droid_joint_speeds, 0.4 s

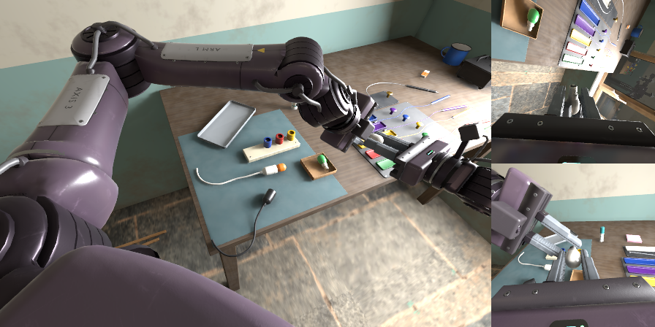R joints 36 35 -29 97 -49 5 -132, 594 -15 235, 39 89 -22, 91 -41 -1, 25. L joints 95 39 -92 107 -48 -22 41, 598 12 236, 63 -41 -66, 66 -16 73, 26. Torso joints 709. Camera 122 40 613, 54 33 -78, 52 -85 0

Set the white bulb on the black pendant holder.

[0.00, 0.00, 0.00, 0.00, 0.00, 0.00, 0.00, 0.84, -0.01, 0.04, 0.00, 0.00, 0.02, 0.02, -0.04, 0.67, 0.000]
